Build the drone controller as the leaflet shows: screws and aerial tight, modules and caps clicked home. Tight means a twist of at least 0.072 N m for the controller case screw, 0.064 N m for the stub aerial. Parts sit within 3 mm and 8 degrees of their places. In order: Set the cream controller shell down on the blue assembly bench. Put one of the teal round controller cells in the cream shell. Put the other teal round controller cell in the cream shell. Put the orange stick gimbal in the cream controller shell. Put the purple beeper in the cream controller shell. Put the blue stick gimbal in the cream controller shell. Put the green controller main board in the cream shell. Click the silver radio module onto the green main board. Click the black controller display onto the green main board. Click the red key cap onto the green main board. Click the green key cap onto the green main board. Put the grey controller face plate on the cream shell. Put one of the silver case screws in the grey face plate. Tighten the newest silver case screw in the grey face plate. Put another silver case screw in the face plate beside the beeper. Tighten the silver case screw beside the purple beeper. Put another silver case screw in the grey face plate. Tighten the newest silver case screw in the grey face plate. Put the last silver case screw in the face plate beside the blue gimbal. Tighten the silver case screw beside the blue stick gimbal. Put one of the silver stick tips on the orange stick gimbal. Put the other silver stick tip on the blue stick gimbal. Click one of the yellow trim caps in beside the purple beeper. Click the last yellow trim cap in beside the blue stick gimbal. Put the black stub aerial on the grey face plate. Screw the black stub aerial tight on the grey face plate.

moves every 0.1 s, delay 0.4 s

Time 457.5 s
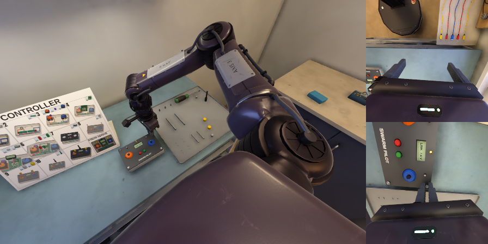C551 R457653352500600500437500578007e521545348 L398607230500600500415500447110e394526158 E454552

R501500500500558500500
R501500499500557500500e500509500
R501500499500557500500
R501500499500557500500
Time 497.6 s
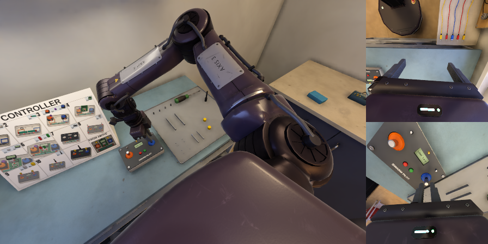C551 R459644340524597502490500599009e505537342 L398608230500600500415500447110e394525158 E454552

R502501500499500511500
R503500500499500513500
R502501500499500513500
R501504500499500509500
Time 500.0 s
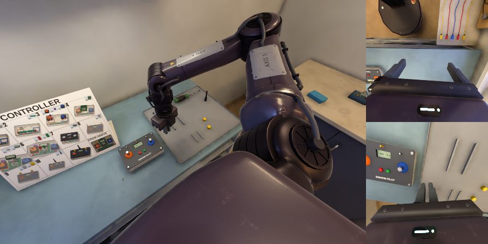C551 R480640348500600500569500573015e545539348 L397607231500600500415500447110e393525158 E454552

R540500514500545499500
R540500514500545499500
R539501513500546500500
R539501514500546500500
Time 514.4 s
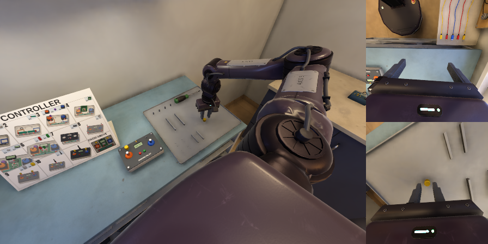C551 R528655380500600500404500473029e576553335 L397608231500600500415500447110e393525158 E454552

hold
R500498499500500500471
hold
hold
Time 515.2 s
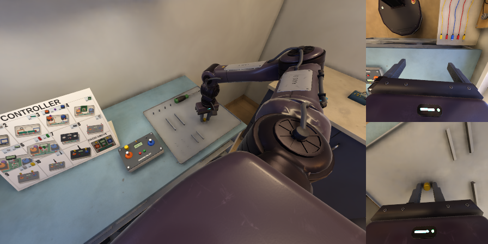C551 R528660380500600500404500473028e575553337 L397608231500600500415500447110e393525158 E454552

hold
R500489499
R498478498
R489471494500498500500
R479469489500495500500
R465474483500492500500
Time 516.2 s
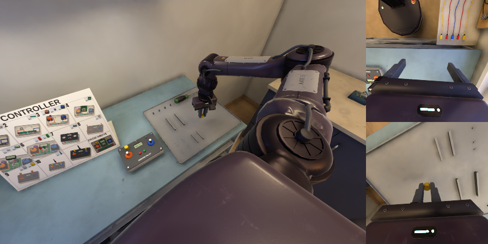C551 R521647377500600500405500468017e576552335 L397607231500600500415500447110e393525158 E454552

R445499474500487500500
R445499474500487500500e449494514
R444499474500488501500e446494510
R445499474500488501500
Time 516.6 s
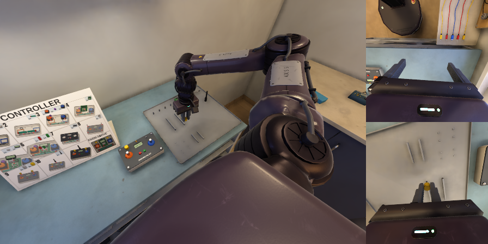C551 R497644367500600500413500451017e564548342 L397607231500600500415500447110e394525158 E454552

R447500475500488500500
R452502478500489500500
R461505481500491501500
R478508488500495501500
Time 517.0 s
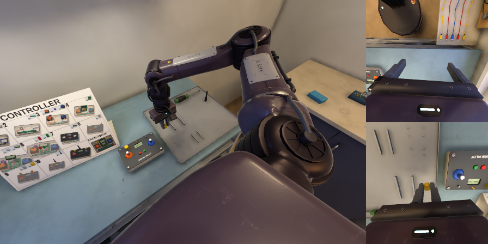C551 R472644355500600500424501435017e543546349 L398607230500600500415500447110e394525158 E454552

R492510496500498501500e487502498
R499507500
hold
hold
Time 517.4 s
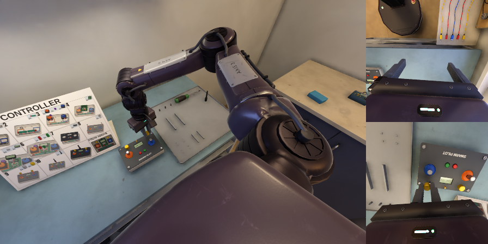C551 R453645346500600500435500424017e522547348 L398607230500600500415500447110e394525158 E454552

hold
hold
hold
R502499500
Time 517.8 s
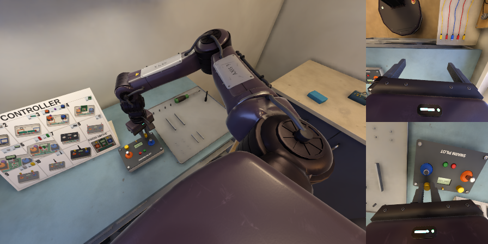C551 R452648346500600500436500424017e519548348 L398607230500600500415500447110e394525158 E454552

R503500500
hold
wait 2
R500503499
R500506499500499499500
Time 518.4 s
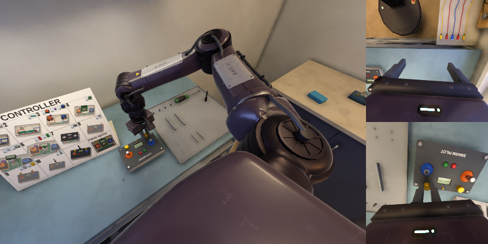C551 R452648346500600500436500424017e519548348 L398607230500600500415500447110e394525158 E454552

R501507500
R501507500
hold
hold
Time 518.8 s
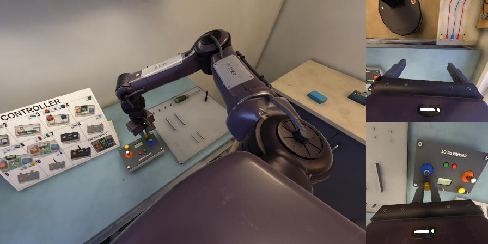C551 R452650346500600500436500423017e519548348 L398607230500600500415500447110e394525158 E454552

hold
R501502500
R501505500
R501507500
R501509500
hold
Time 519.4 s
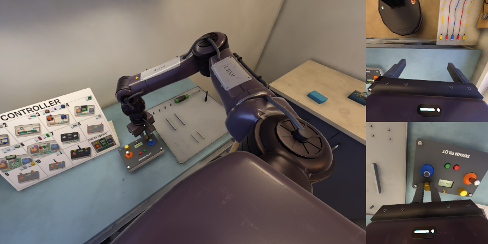C551 R452652346501600500436501423017e518550348 L398607230500600500415500447110e394525158 E454552

hold
hold
R501504500
R501500500
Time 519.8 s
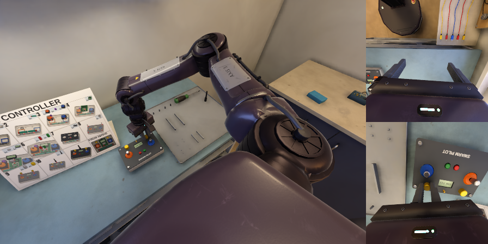C551 R451652347501600500436501423017e517550348 L397607231500600500415500447110e393525159 E454552

R501499500
R501499499500500501510
R501499499500500501508
hold
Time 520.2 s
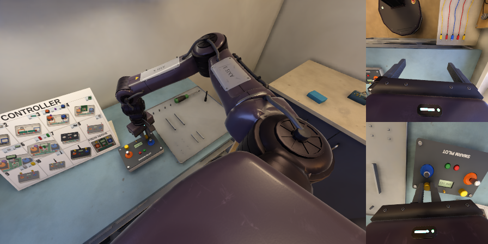C551 R451652346501600500436501423017e517550348 L397608231500600500415500447110e393525159 E454552

hold
hold
hold
R501499500
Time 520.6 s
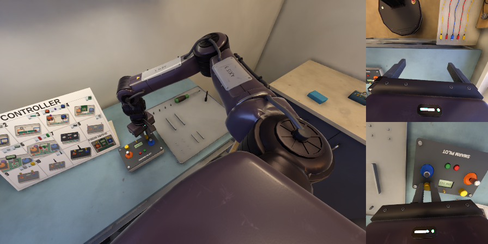C551 R452652346500600500436500423018e518550348 L398607230500600500415500447110e394525158 E454552

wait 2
R501490500
R503480502
R513472511500495500500
R526469522500489500500
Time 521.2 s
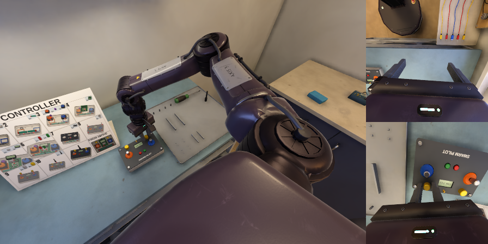C551 R452652346500600500436500423025e518550348 L398607230500600500415500447110e394525158 E454552

R536479531500485500500e533486502
R543492537500482500500e532490500
R544498540500481500500
R544499540500481500500
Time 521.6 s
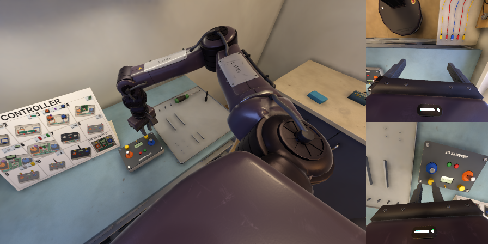C551 R456642350500600500441500419025e523546349 L398608230500600500415500447110e394525158 E454552

R544500539500481499500
R545500539500481499500
R544499539501481500500e520498496
R544499539501481500500e513498497
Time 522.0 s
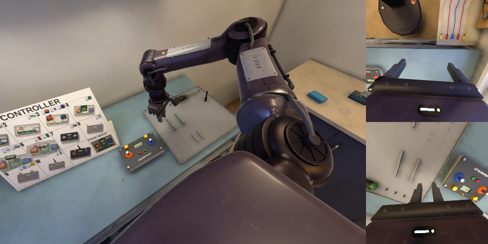C552 R473638366500600500465500406025e538542349 L398607230500600500415500447110e394525158 E454552

R544499539500481500500e510502498
R543499538500481500500e506505499
R543499539501481500500e502506500
R544499539501481500500e495507502
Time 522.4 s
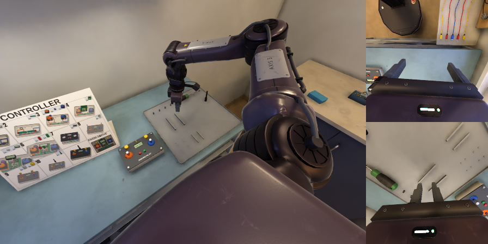C552 R493639384500600500493500400025e550542347 L398607230500600500415500447110e394525158 E454552

R543499538500480499500e489506504
R542499537501481499500
R537501533501484500500
R530504527500486500500
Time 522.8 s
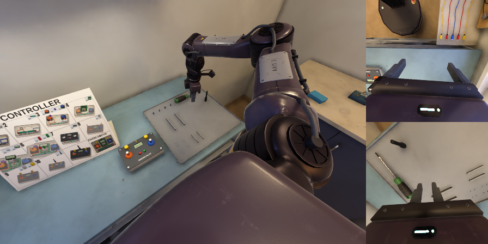C552 R512639402500600500522500402025e554544346 L398607230500600500415500447110e394525158 E454552

R518507515501491500500
R507508505
R502505500
hold
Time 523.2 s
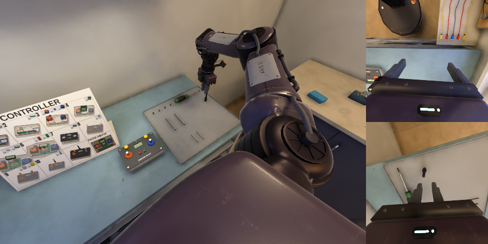C552 R530639418500600499547499412025e547547348 L397607230500600500415500447110e393525158 E454552

hold
hold
hold
hold
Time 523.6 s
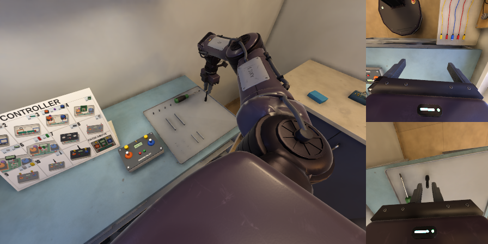C552 R533643421500600500551500414025e542551348 L398607230500600500415500447110e394525158 E454552

hold
R500498497
hold
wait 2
R500489498500495500500
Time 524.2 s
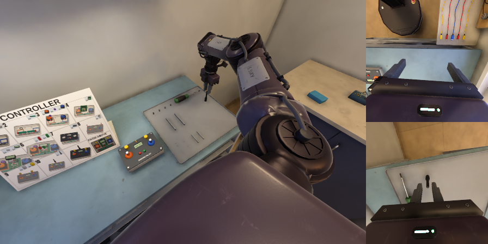C552 R533643421500600500551500414025e542551349 L398607230500600500415500447110e394525158 E454552

R500481497500488500500
R500482497500475500500e498496500
R501487497500462499506
R501494497500460499500
R500498497500464500500e498501499
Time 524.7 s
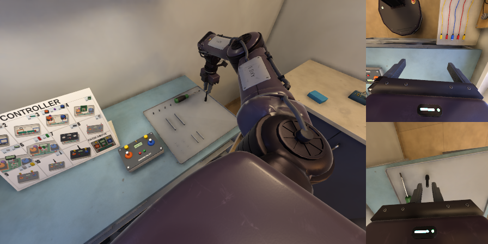C552 R533641421500600500554500416025e543549348 L398607230500600500415500447110e394525158 E454552

R500500498500475500500
R501501498500486500500
R500500498500494500500
hold
